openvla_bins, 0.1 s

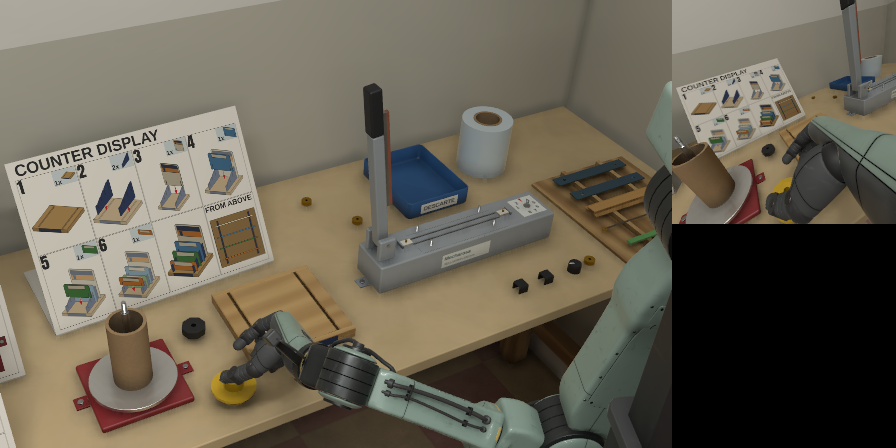R -154 208 1402, -79 39 47, 18 -58 79, 31, tips 19 21 149, 19 91 150, 8 52 86, -13 50 75. Camera 1101, 4 -80 -60

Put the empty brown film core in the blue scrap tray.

128 128 128 128 128 128 70 128 128 128 128 128 128 128 128 128 128 127 129
